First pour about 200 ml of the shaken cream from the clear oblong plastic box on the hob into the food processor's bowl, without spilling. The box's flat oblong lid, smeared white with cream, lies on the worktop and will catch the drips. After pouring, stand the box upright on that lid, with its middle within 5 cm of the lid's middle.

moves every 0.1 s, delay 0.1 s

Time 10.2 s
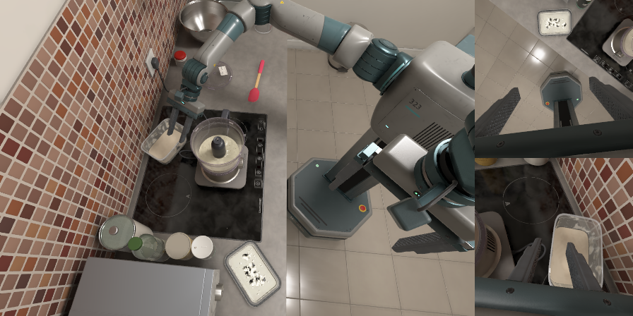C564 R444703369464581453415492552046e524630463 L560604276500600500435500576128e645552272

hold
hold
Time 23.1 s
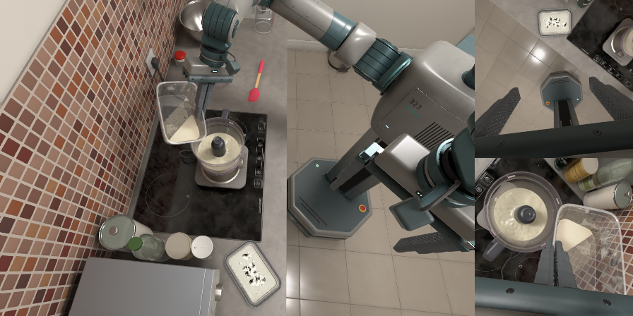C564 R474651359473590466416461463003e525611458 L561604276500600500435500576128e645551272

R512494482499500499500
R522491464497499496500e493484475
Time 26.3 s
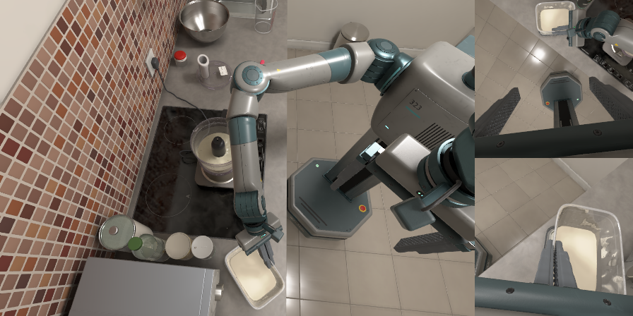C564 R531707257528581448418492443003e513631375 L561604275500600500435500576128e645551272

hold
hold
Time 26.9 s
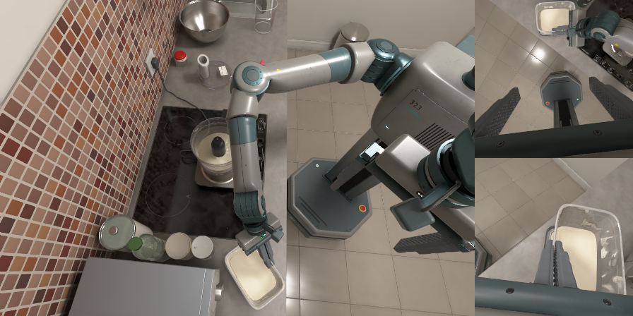C564 R531707257528581448418492443003e513631375 L561604275500600500435500576128e645551272

hold
hold
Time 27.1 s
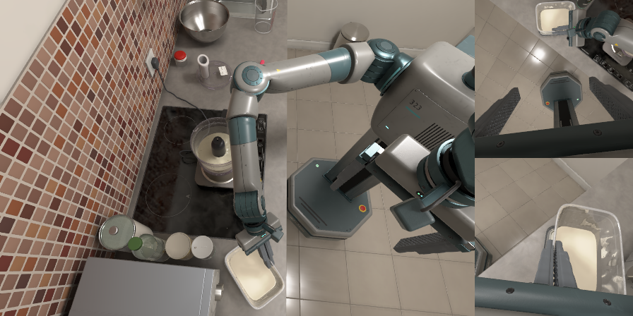C564 R531707257528581448418492443003e513631375 L561604275500600500435500576128e645551272

hold
hold
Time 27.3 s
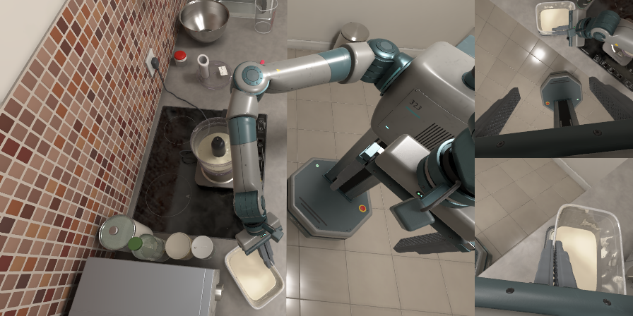C564 R531707257528581448418492443003e513631375 L561604275500600500435500576128e645551272

hold
R501505500
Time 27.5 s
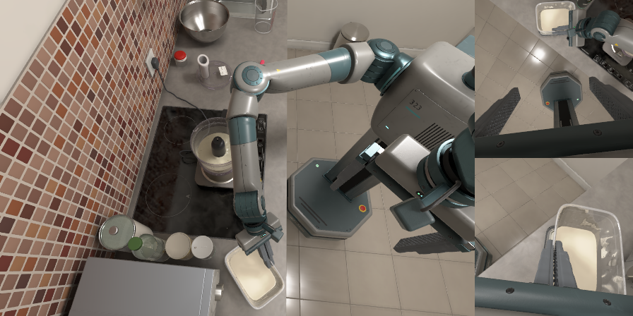C564 R531707257528581448418492443003e513631375 L561604275500600500435500576128e645551272

R501514500
R501525501
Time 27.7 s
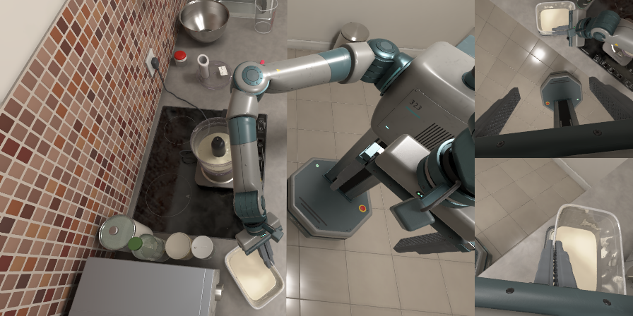C564 R531708257528581448418492443003e513632375 L561604275500600500435500576128e645551272

R501531501
R501530501
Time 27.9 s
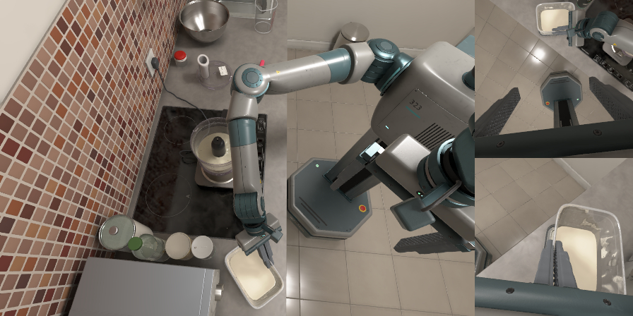C564 R531712257528581448418492443003e513635374 L561604275500600500435500576128e645551272

R502525501e502514493
R502516500e502510494
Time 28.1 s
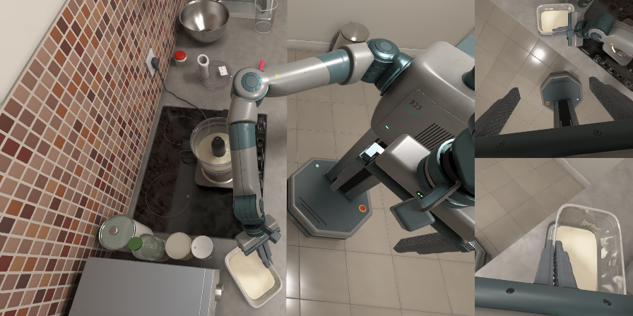C564 R531717257529581448418492443003e513638374 L561604275500600500435500576128e645551272

R502510500
hold
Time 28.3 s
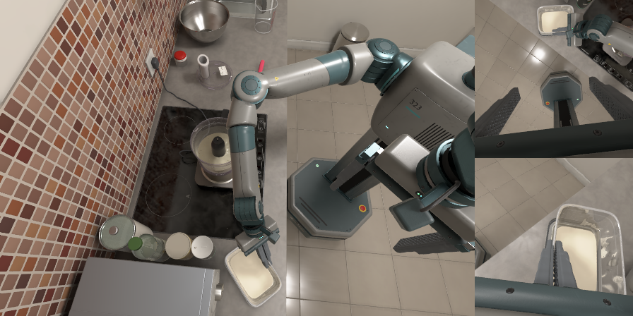C564 R531720257529581448418492443003e513638373 L561604275500600500435500576128e645551272

hold
hold
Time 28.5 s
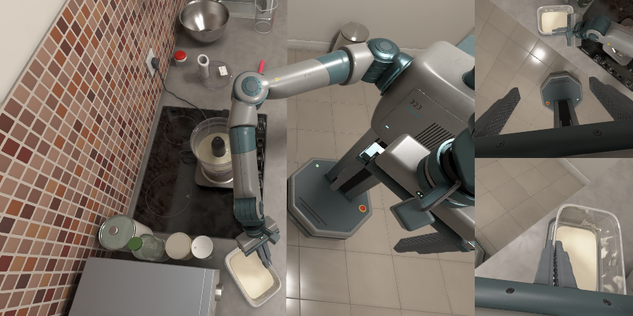C564 R531720257528581448418492443003e513638373 L561604275500600500435500576128e645551272

hold
R501501501500500500533
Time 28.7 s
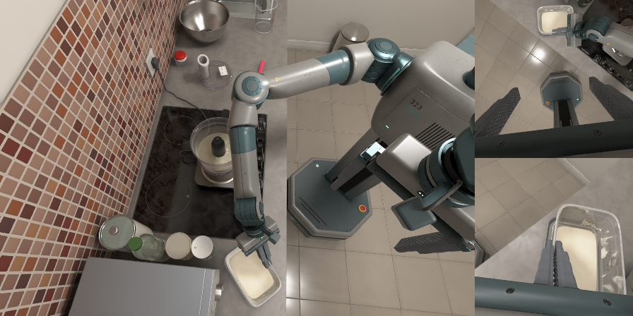C564 R531720257528581448418492443003e513638373 L561604276500600500435500576128e645551272

hold
R501501500
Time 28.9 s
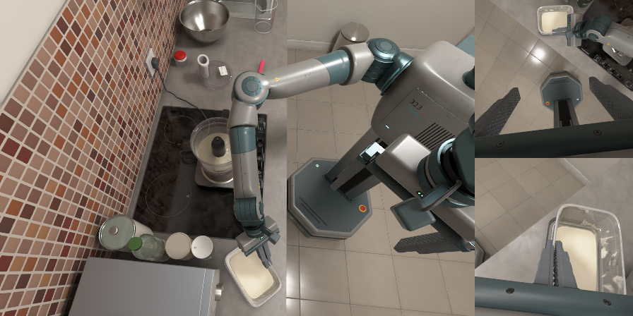C564 R531721257528581448418492443027e513639373 L561604275500600500435500576128e645551272

hold
R501498501
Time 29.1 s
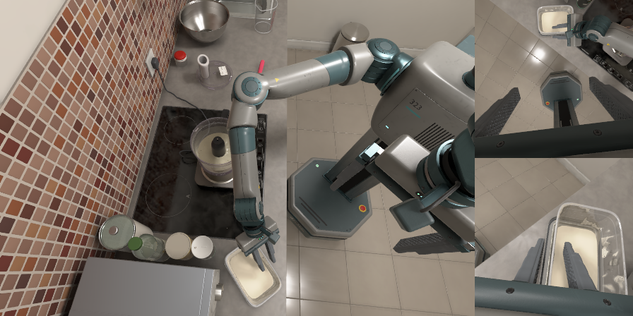C564 R531721257528581448418492443036e513639373 L561604275500600500435500576128e645551272

R501495502
R501490503
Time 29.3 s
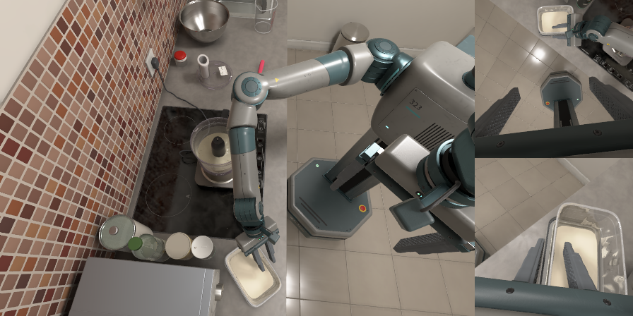C564 R531721257528581448418492443036e513639373 L561604275500600500435500576128e645551272

R501478507
R502465510
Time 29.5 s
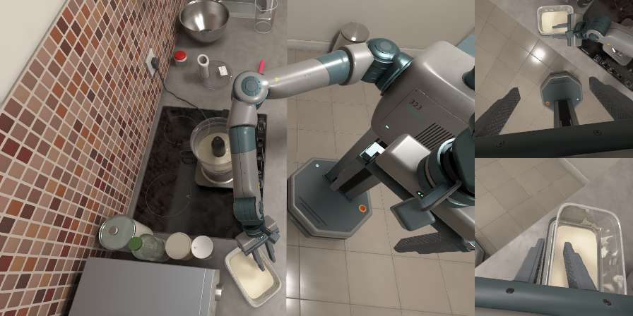C564 R531719258528581448418492443036e513637374 L561604275500600500435500576128e645551272

R506451514
R512444517500500500517
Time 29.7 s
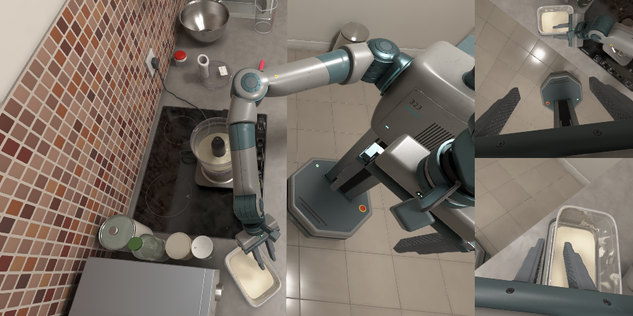C564 R531714259528581448418492443036e512633377 L561604275500600500435500576128e645551272

R519443517e499460516
R524448515500500500529e501463512
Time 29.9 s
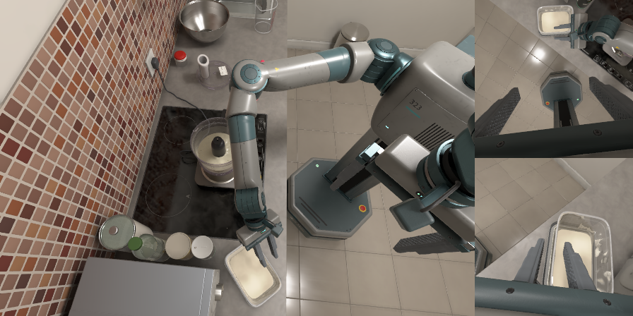C564 R533706261528580447418492444053e512627380 L561604275500600500435500576128e645551272

R524459511
R520472507
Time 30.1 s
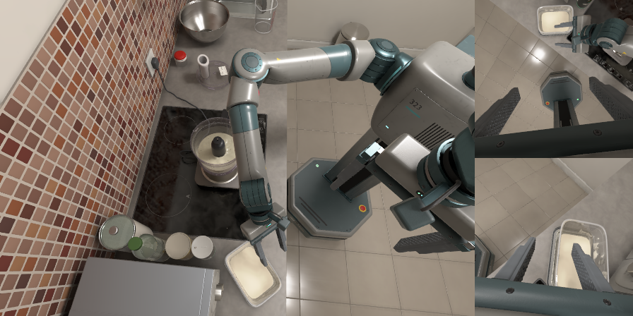C564 R536698264528580447418491444070e512621382 L561604276500600500435500576128e645552272

R514484504501499500500
hold
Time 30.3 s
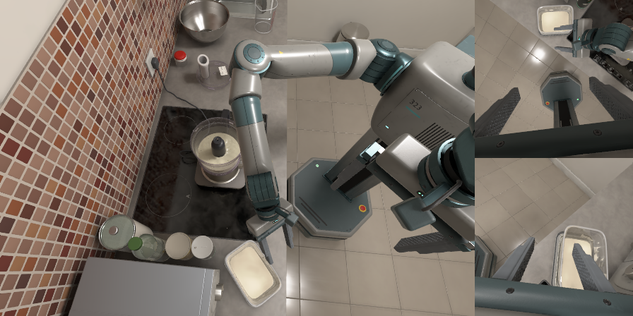C564 R539693265528580447418491444070e512618383 L561604275500600500435500576128e645552272

hold
hold
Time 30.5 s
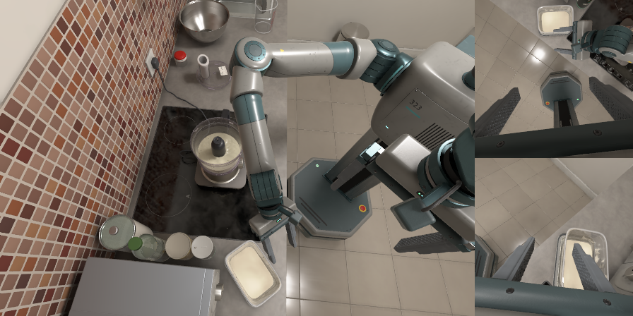C564 R540692265528581448418492443070e512618382 L561604275500600500435500576128e645552272

hold
hold
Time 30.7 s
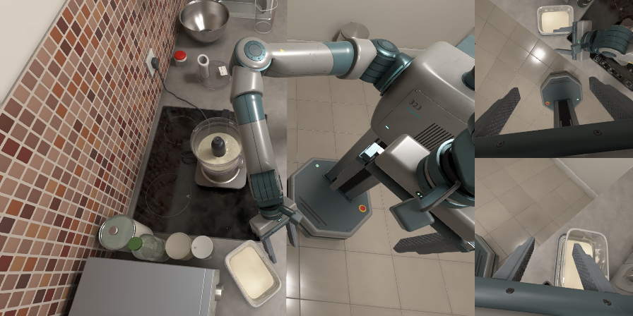C564 R540692265528581448418492443070e512618382 L561604275500600500435500576128e645552272

hold
hold
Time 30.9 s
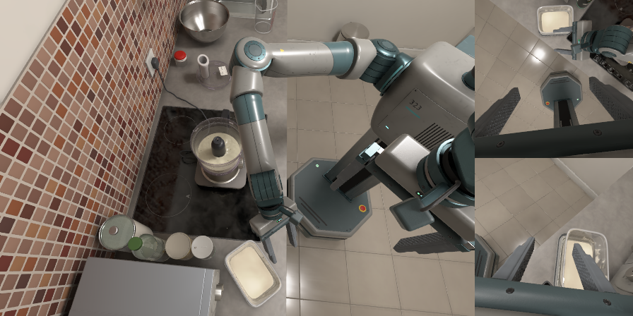C564 R540692265528581448418492443070e512618382 L561604275500600500435500576128e645552272

hold
hold
